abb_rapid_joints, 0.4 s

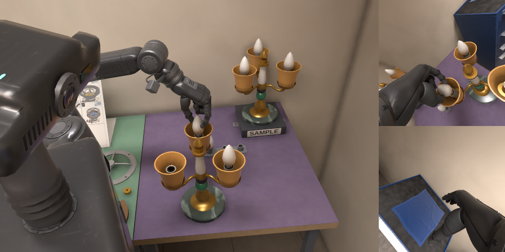R joints 18 109 19 87 108 -90 3, 337 -518 510, 1 0 -100, 100 0 1, 96, tips 15 -12 123, 21 106 124, 4 106 125, -13 107 122, -28 104 102. L joints 99 99 -87 128 96 -63 0, 330 352 264, 0 0 -100, -87 50 0, 9, tips 3 -29 124, 26 -62 125, 7 -44 71, -10 -41 65, -21 -41 58. Torso joints 376. Base. Camera 91 -308 811, 24 74 -62, 93 -37 -8
T_ROB_R: MoveAbsJ [18.0,108.6,19.0,87.3,107.7,-89.5,3.4], vmax, fine, tool0;
T_ROB_R: g_MoveTo 96.0;
T_ROB_R: Set_thumb [14.9,-12.0,123.1];
T_ROB_R: Set_index [21.1,105.6,124.2];
T_ROB_R: Set_middle [3.9,106.3,125.3];
T_ROB_R: Set_ring [-12.6,106.7,121.6];
T_ROB_R: Set_little [-28.2,104.4,102.2];
T_ROB_L: MoveAbsJ [99.3,98.6,-87.4,128.2,96.2,-63.0,0.2], vmax, fine, tool0;
T_ROB_L: g_MoveTo 8.8;
T_ROB_L: Set_thumb [2.9,-29.3,123.8];
T_ROB_L: Set_index [25.8,-61.9,125.1];
T_ROB_L: Set_middle [6.7,-44.3,70.8];
T_ROB_L: Set_ring [-9.7,-40.5,64.7];
T_ROB_L: Set_little [-21.2,-40.6,57.7];
Set_torso [376.3];
Set_base [0.0,0.0,0.0];

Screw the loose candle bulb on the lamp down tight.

T_ROB_R: MoveAbsJ [17.8,108.7,19.1,87.2,107.7,-89.4,3.4], vmax, fine, tool0;
T_ROB_L: MoveAbsJ [99.3,98.5,-87.5,128.1,96.1,-62.9,0.1], vmax, fine, tool0;
T_ROB_L: g_MoveTo 6.3;
T_ROB_L: Set_thumb [-3.5,-30.9,124.0];
T_ROB_L: Set_index [32.8,-61.3,125.5];
T_ROB_L: Set_middle [6.7,-44.3,70.9];
T_ROB_L: Set_ring [-9.7,-40.6,64.9];
T_ROB_L: Set_little [-21.8,-40.6,56.8];
Set_base [0.1,0.0,0.0];
